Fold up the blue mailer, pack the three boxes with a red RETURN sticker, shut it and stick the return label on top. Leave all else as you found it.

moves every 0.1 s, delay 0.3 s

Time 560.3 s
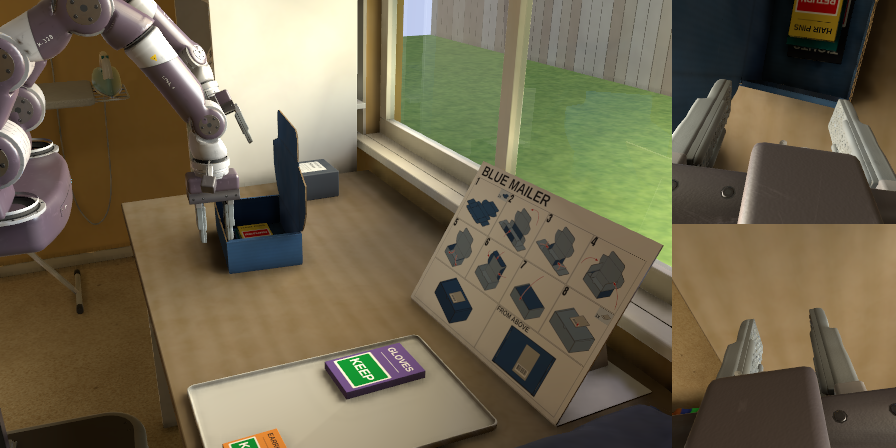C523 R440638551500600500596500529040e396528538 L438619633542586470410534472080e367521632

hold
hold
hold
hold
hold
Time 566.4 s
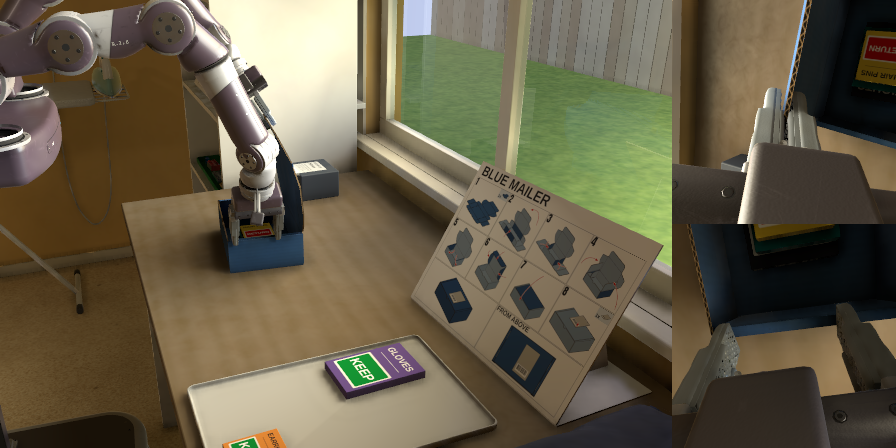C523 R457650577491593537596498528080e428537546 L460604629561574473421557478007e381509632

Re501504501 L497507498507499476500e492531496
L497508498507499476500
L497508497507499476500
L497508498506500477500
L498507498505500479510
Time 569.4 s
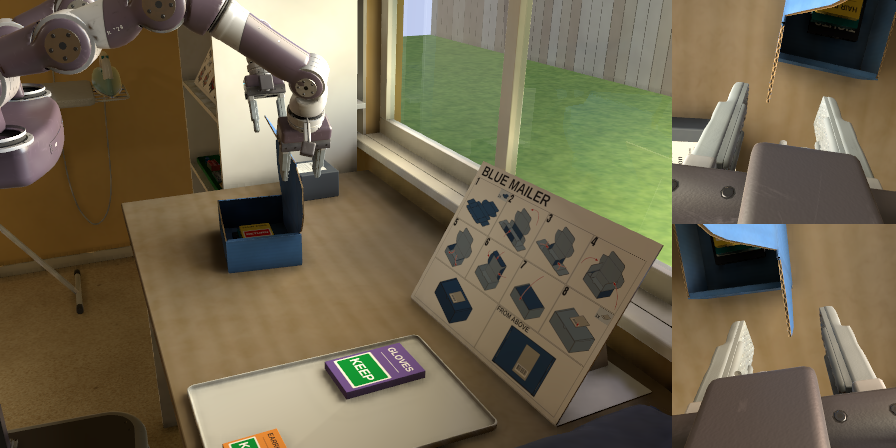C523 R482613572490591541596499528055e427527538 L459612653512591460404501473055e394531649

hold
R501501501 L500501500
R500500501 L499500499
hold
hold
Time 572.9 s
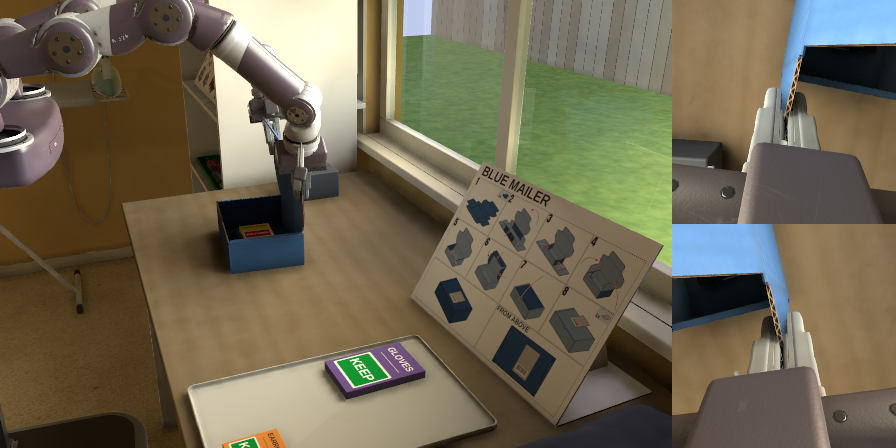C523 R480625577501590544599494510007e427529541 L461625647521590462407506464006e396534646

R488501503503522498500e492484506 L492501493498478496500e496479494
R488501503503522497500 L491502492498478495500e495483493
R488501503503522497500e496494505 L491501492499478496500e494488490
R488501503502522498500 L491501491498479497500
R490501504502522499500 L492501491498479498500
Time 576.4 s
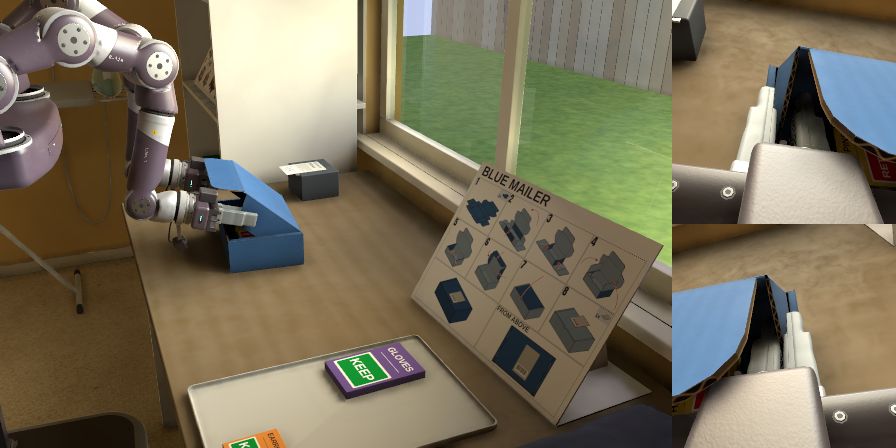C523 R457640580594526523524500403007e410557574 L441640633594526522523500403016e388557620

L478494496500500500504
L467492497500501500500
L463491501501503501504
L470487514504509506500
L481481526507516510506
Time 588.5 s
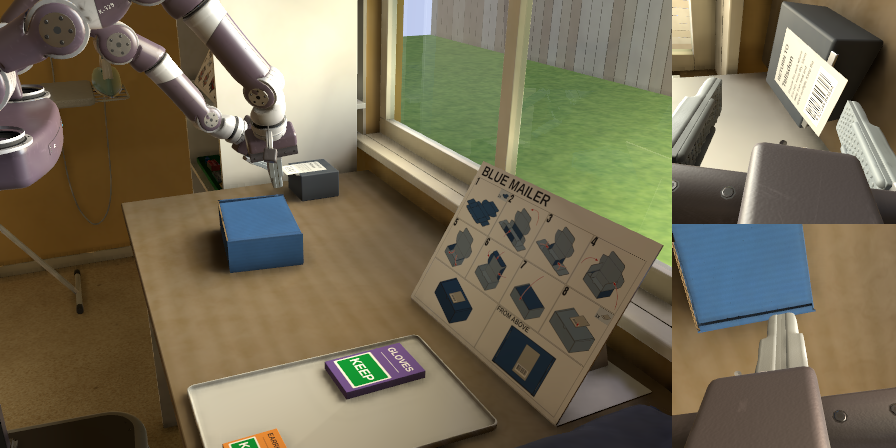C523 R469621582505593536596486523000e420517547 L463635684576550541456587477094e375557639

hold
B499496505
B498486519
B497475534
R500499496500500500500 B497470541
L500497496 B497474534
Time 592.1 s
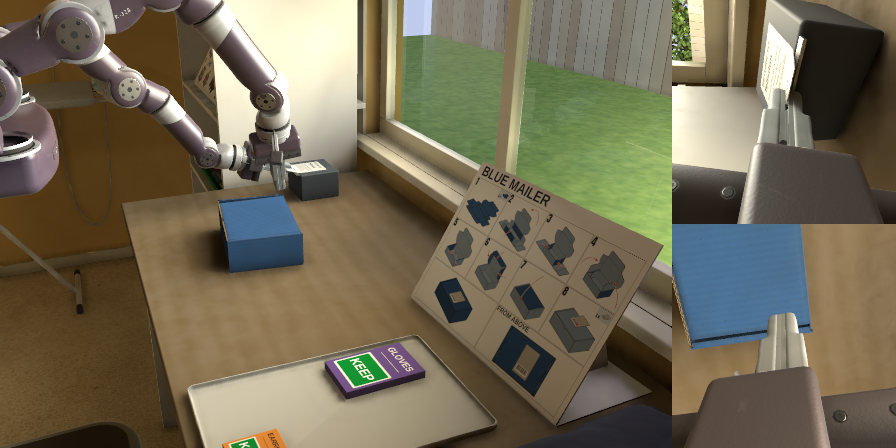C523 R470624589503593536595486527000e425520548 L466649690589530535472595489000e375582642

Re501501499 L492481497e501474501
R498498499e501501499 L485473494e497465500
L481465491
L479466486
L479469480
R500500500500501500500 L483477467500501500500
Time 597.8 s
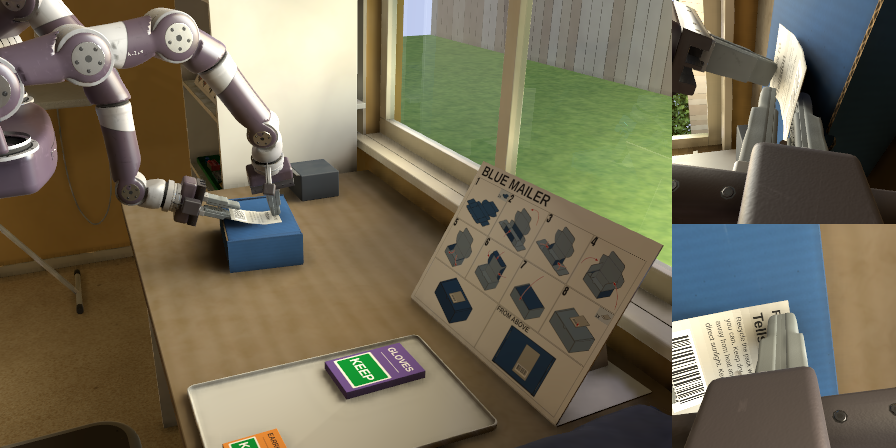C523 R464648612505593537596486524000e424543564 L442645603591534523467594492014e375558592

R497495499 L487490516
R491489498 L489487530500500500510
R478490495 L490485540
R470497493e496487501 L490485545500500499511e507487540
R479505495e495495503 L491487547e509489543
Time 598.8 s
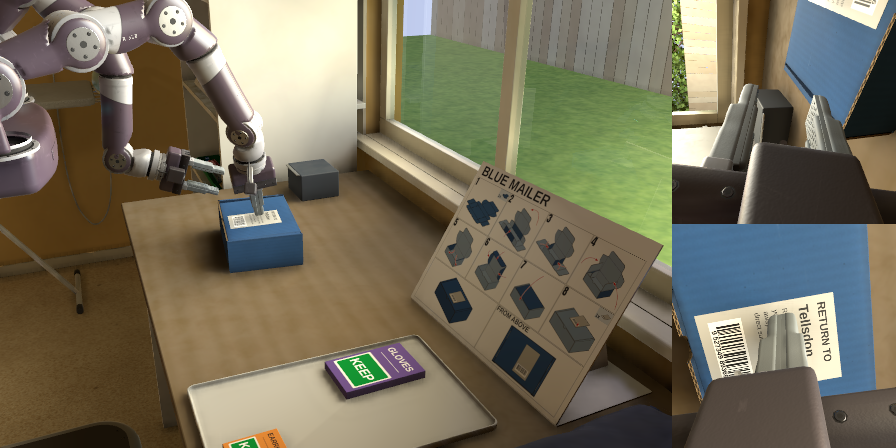C523 R455648610505593536596486524000e421537565 L430634630592534522467594491040e374546618

R496494498
R490488497 L500499500
R478489495
R471498493 L498498499
R480505494
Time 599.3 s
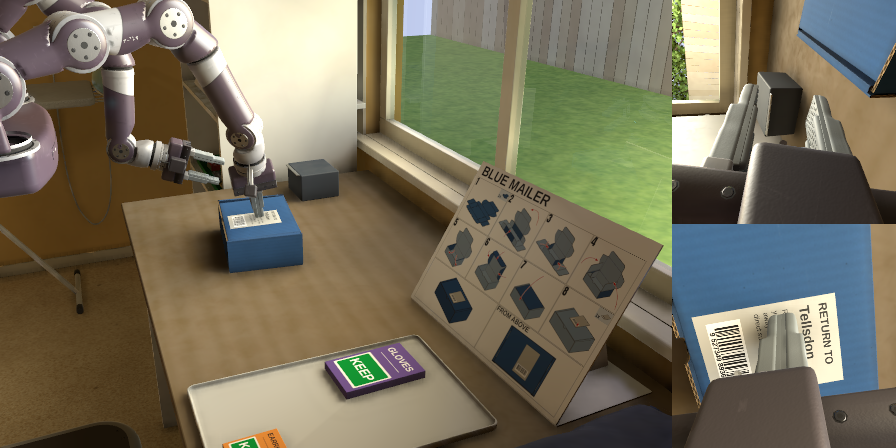C523 R455648610505593536596486524000e421537565 L429634638591534522467594491040e372546624

R492509497
R498510499
R499509499
R499505499
hold
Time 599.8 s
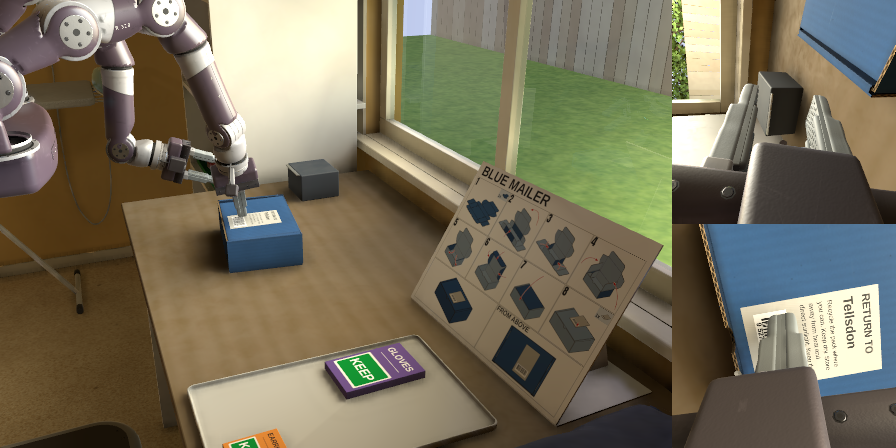C523 R446648607505593536596486524000e418534566 L429633638592534522467594491040e372545624

hold
hold
hold
R499487499
R499469497500500500512 L500498500500500500504
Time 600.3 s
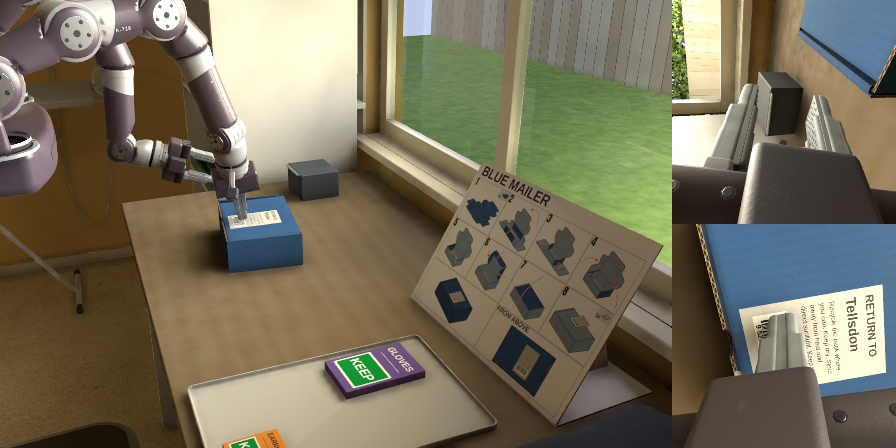C523 R446649607505593536596486524000e418534566 L429633638592534522467594491040e372545624

R500457490 L498493504500500501500
R498458479500500500530 L496487509500500502507
R498461466 L495481515500500503500
R499465456500500501524 L495476519499500504508
R500466452 L495474522499500505500
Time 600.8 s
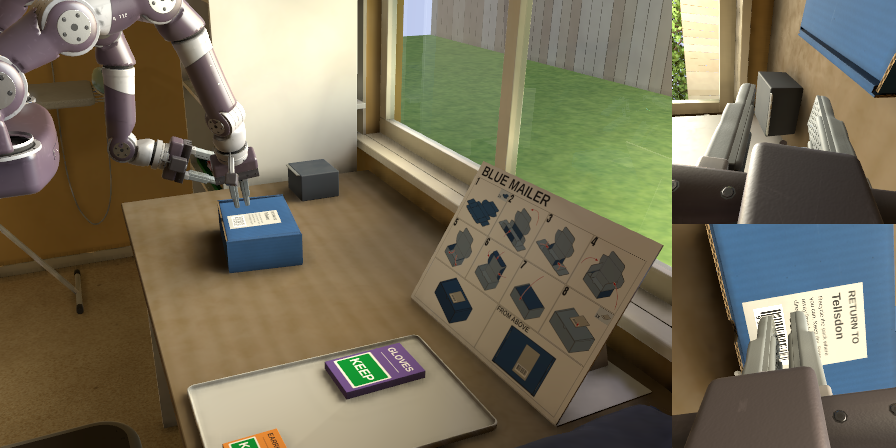C523 R446636605505593536596486524027e416520561 L429632640591535522466594491051e371542625

R499469454 L495476521499500504500
R499480470 L496484513500500503500
L498494504
L500499501
hold
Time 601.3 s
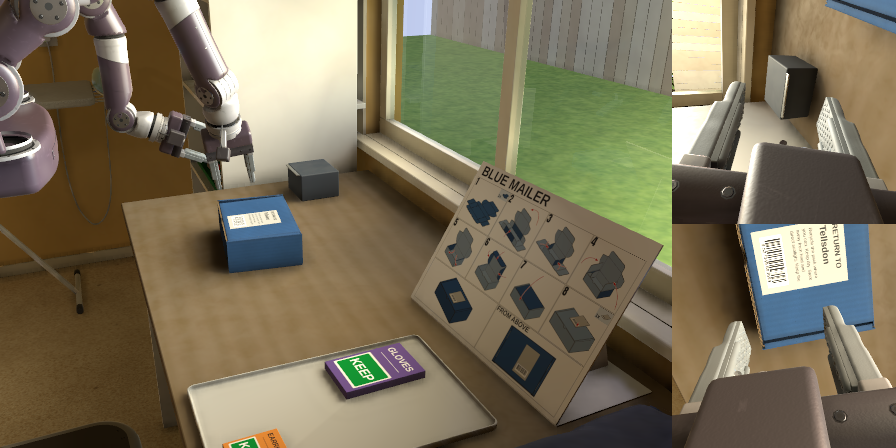C523 R446619583505593537596486523060e413504545 L426620650588542521460591490059e364528631

hold
hold
hold
L498499499
hold
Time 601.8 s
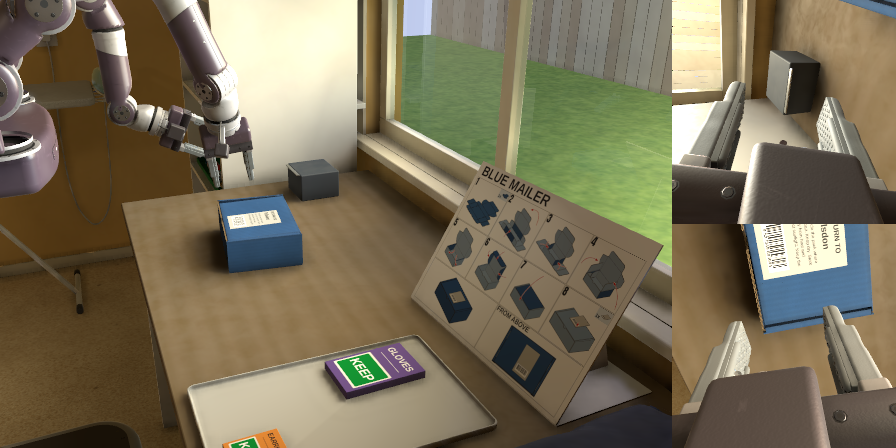C523 R447618582504593536596486524060e413504545 L426619650588542521459591490059e364527631

hold
hold
hold
hold
hold
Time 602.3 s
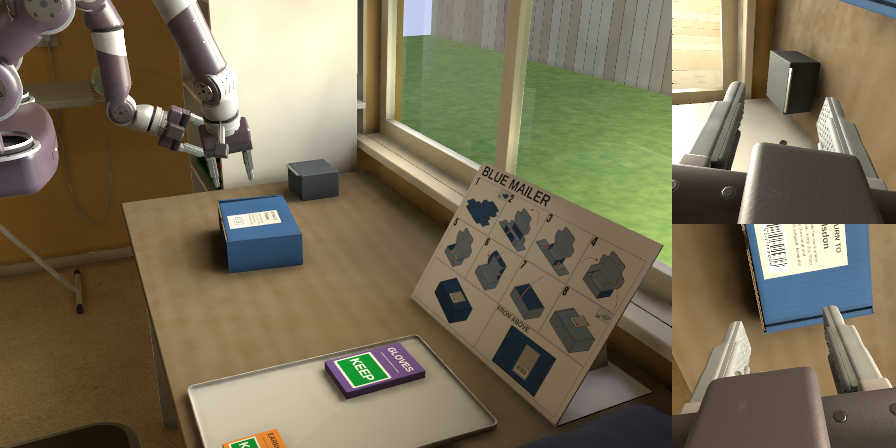C523 R447618582504593536596486524060e413504545 L425619650588542521459591490059e364527631

hold
hold
hold
hold
hold
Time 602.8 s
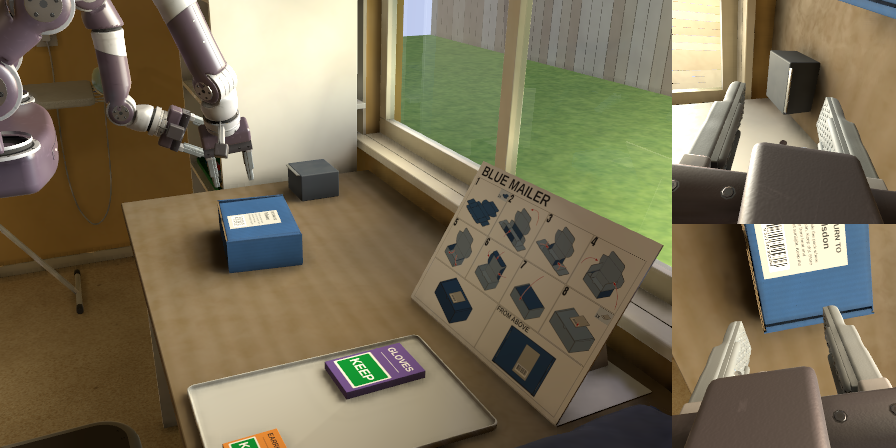C523 R447618582504593536596486524060e413504545 L425619650588542521459591490059e364527631

hold
hold
hold
hold
hold
hold
R499499499
done
